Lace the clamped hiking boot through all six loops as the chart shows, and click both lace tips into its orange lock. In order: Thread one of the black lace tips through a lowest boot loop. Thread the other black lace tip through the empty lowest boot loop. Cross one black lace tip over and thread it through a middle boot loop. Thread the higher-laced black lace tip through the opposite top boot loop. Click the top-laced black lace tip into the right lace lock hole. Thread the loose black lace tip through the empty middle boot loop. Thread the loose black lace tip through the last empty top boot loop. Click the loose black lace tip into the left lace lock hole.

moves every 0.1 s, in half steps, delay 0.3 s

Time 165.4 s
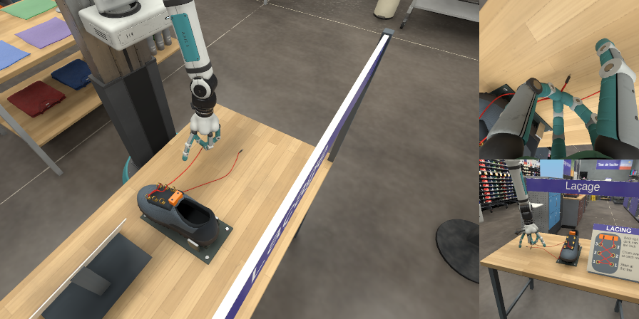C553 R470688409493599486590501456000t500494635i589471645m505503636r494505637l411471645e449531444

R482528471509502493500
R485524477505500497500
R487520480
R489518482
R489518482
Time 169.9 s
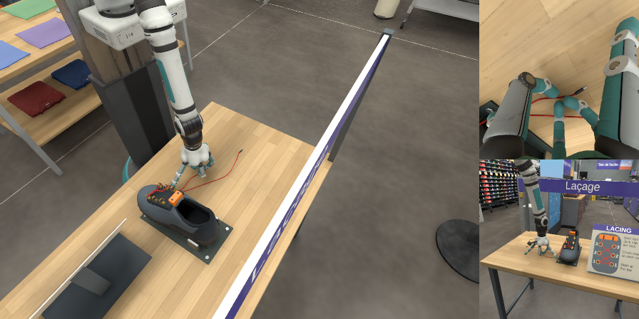C553 R463707395499600500589501454014t500485633i611464631m509512633r491512633l387463629e442550428

Ri503499497
hold
hold
hold
Ri502499498
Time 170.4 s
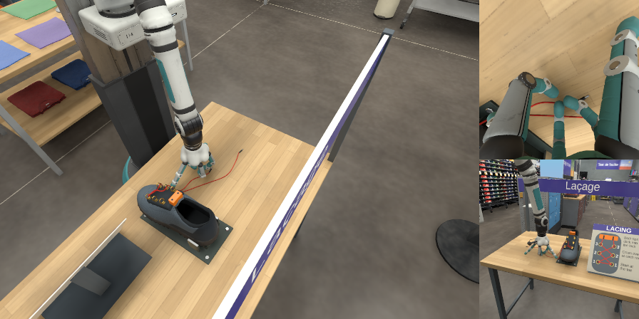C553 R463707395499600500589501454014t500485633i611464631m509512633r491512633l387463629e442550428

hold
hold
Ri500500499
hold
hold
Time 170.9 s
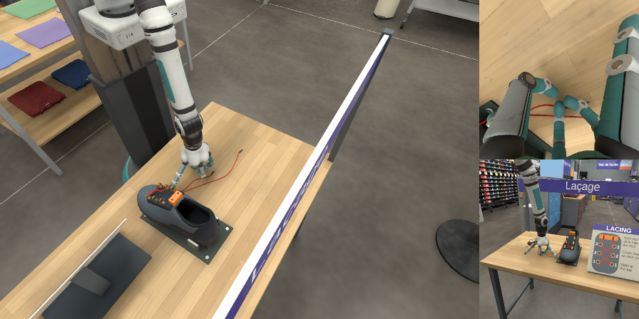C553 R463707395499600500589501454014t500485633i613463629m509512633r491512633l387463629e442550428

Ri503499497
Ri504499496
Ri504499496
hold
Ri502499498
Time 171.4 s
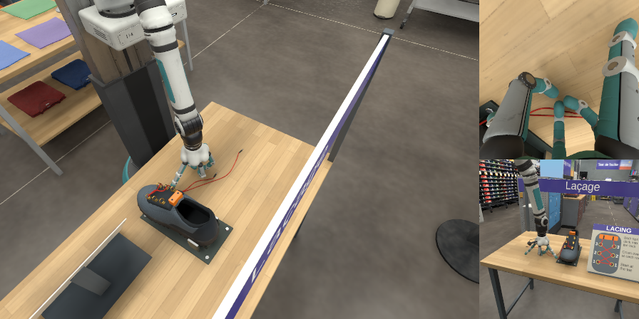C553 R463707395499600500589501454014t500485633i609464632m509512633r491512633l387463629e442550428

hold
hold
Ri503499497
hold
hold
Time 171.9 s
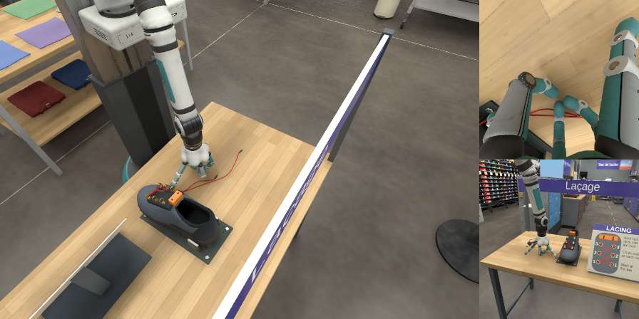C553 R463707395499600500589501454014t500485633i610464632m509512633r491512633l387463629e442550428

Ri503499497
hold
hold
hold
hold
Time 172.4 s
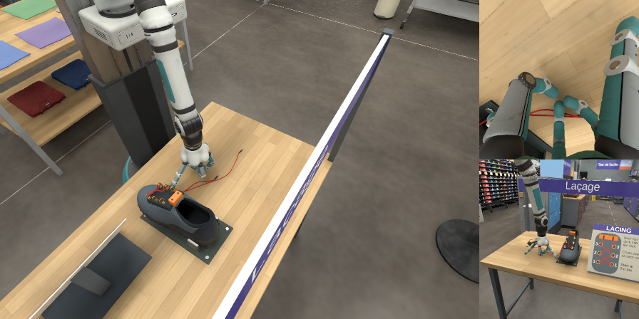C553 R463707395499600500589501454014t500485633i611464631m509512633r491512633l387463629e442550428

hold
hold
hold
hold
hold
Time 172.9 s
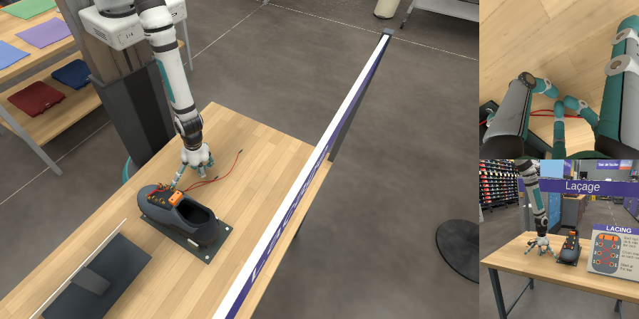C553 R463707395499600500589501454014t500485633i612464630m509512633r491512633l387463629e442550428

hold
hold
hold
hold
hold
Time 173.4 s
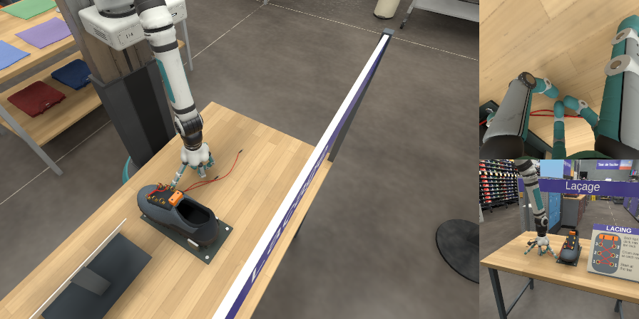C553 R463707395499600500589501454014t500485633i612464630m509512633r491512633l387463629e442550428

hold
hold
hold
hold
hold
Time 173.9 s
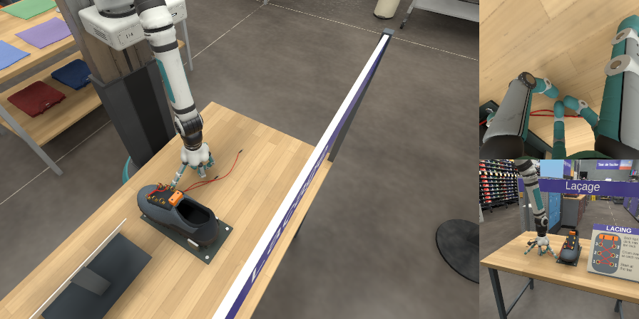C553 R463707395499600500589501454014t500485633i612464630m509512633r491512633l387463629e442550428

hold
hold
hold
hold
hold
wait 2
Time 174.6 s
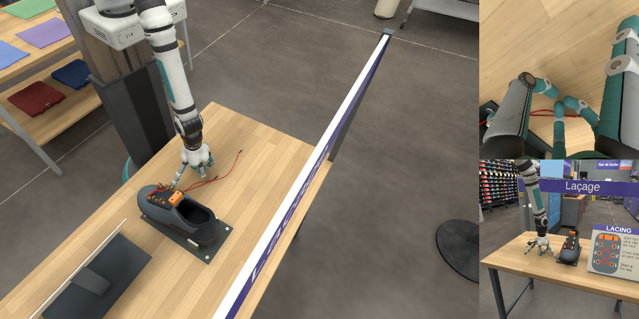C553 R463707395499600500589501454014t500485633i612464630m509512633r491512633l387463629e442550428

hold
hold
hold
hold
hold
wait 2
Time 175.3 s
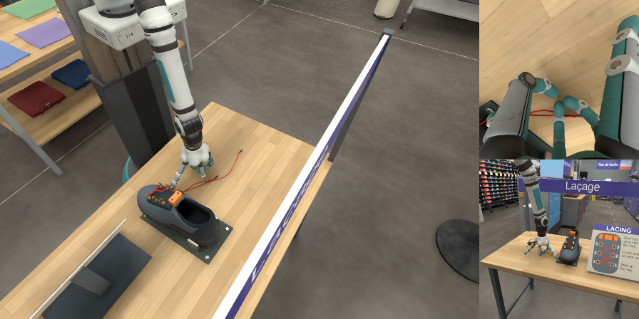C553 R463707395499600500589501454014t500485633i612464630m509512633r491512633l387463629e442550428

hold
hold
hold
hold
hold
hold
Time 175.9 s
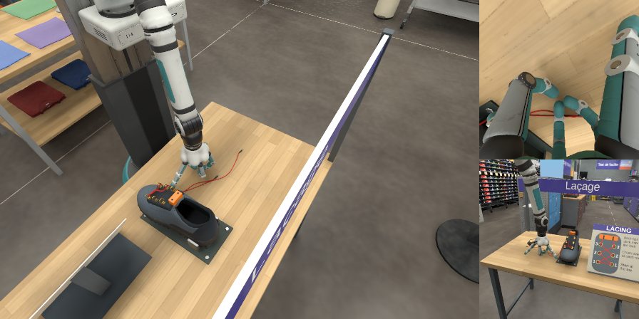C553 R463707395499600500589501454014t500485633i612464630m509512633r491512633l387463629e442550428

hold
hold
hold
hold
hold
hold
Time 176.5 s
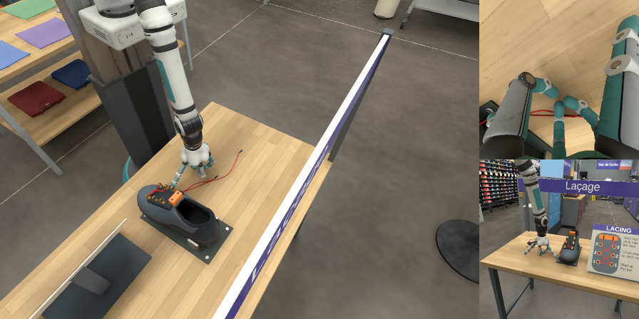C553 R463707395499600500589501454014t500485633i612464630m509512633r491512633l387463629e442550428

hold
hold
hold
hold
hold
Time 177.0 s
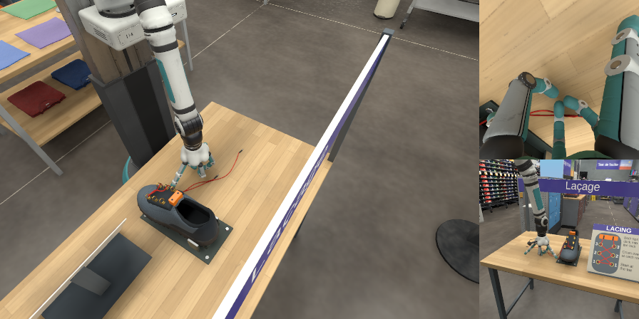C553 R463707395499600500589501454014t500485633i612464630m509512633r491512633l387463629e442550428

hold
hold
hold
hold
hold
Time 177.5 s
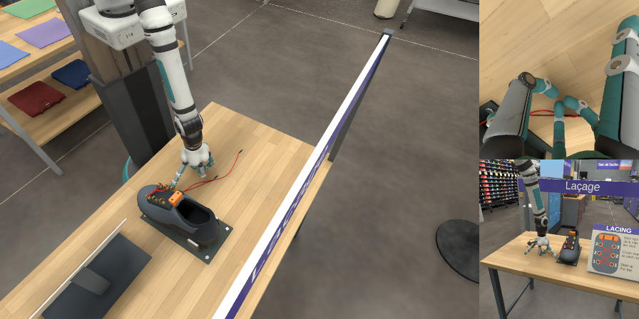C553 R463707395499600500589501454014t500485633i612464630m509512633r491512633l387463629e442550428

hold
hold
hold
hold
hold
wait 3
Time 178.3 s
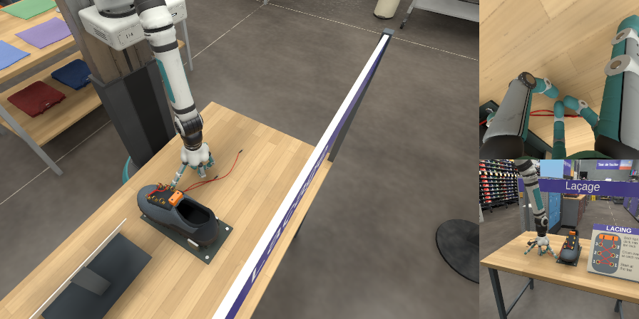C553 R463707395499600500589501454014t500485633i612464630m509512633r491512633l387463629e442550428

hold
hold
hold
hold
hold
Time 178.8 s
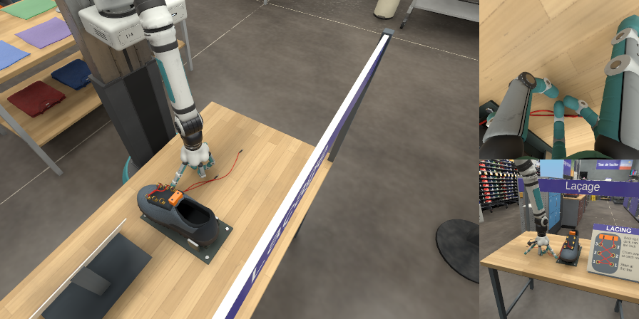C553 R463707395499600500589501454014t500485633i612464630m509512633r491512633l387463629e442550428

hold
hold
hold
hold
hold
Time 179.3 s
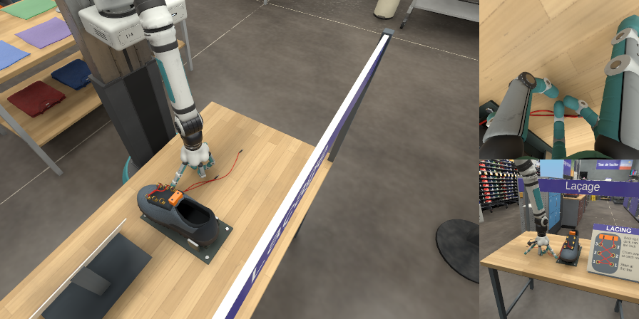C553 R463707395499600500589501454014t500485633i612464630m509512633r491512633l387463629e442550428

hold
hold
hold
hold
hold
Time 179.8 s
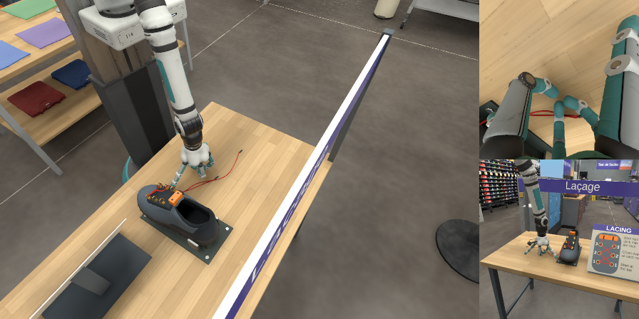C553 R463707395499600500589501454014t500485633i612464630m509512633r491512633l387463629e442550428

hold
hold
hold
hold
hold
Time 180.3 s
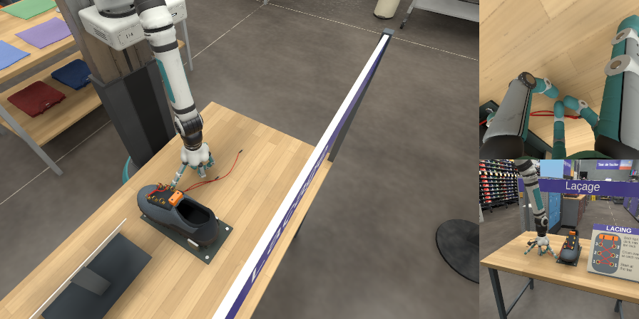C553 R463707395499600500589501454014t500485633i612464630m509512633r491512633l387463629e442550428

hold
hold
hold
hold
hold
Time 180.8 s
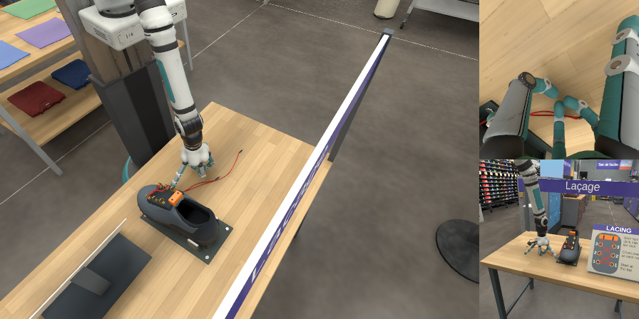C553 R463707395499600500589501454014t500485633i612464630m509512633r491512633l387463629e442550428

hold
hold
hold
hold
hold
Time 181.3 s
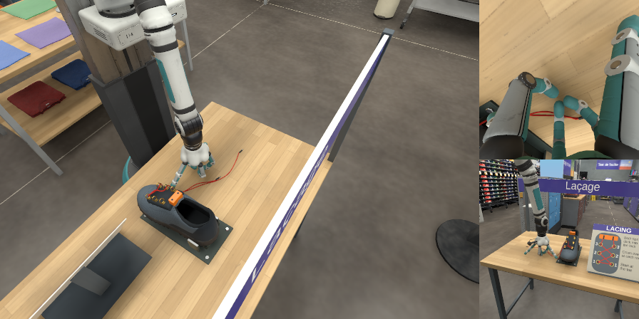C553 R463707395499600500589501454014t500485633i612464630m509512633r491512633l387463629e442550428

hold
hold
hold
hold
hold
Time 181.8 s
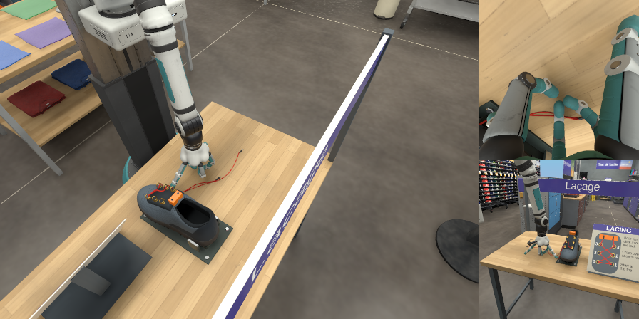C553 R463707395499600500589501454014t500485633i612464630m509512633r491512633l387463629e442550428

hold
hold
hold
hold
hold
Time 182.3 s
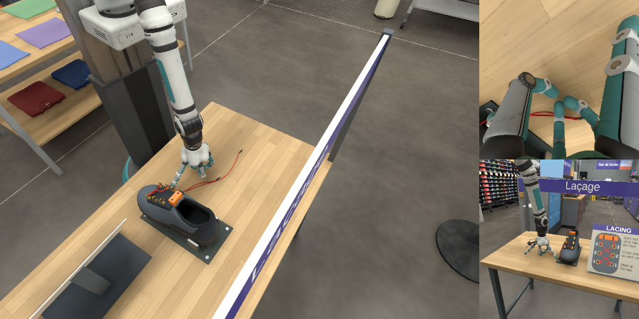C553 R463707395499600500589501454014t500485633i612464630m509512633r491512633l387463629e442550428

hold
hold
hold
hold
hold
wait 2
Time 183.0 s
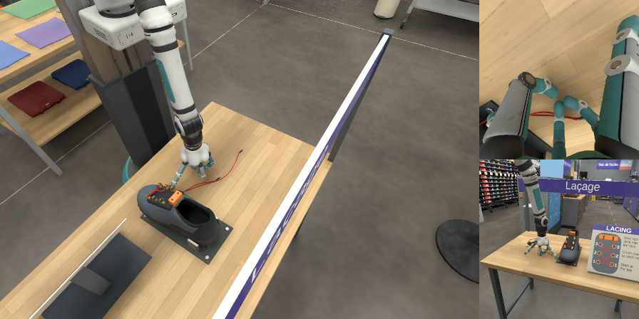C553 R463707395499600500589501454014t500485633i612464630m509512633r491512633l387463629e442550428

hold
hold
hold
R498492502
R500486500
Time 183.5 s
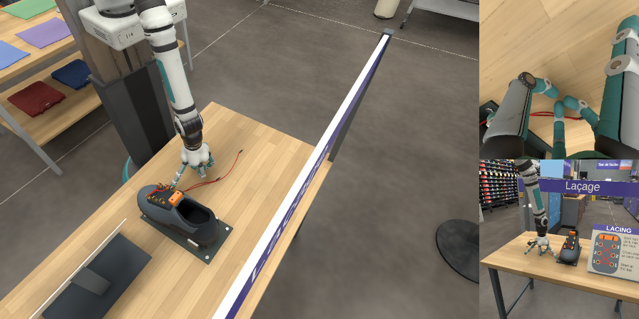C553 R463707395499600500589501454014t500485633i612464630m509512633r491512633l387463629e442550428

R509480491500506500500
R521480485502512500500
R532484475500516498500
R539490468500518498500
R542494466500520500500
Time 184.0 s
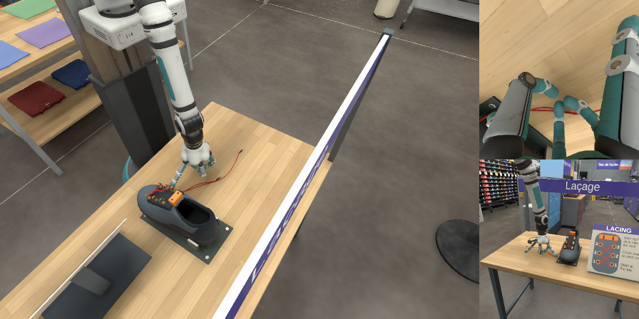C553 R464704394499600500587501451014t500485633i612464630m509512633r491512633l387463629e442548428

R539494468500520500500
R537494469498518500500
R533494473498516500500
R525494482500512498500
R514496488500508498500
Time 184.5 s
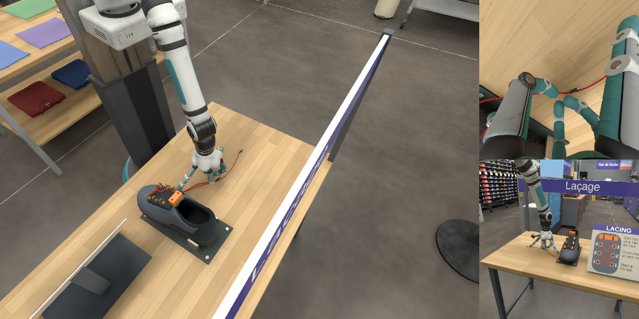C553 R475702386500600501578501437014t500485633i612464630m509512633r491512633l387463629e444551429

R505498495
hold
hold
hold
hold
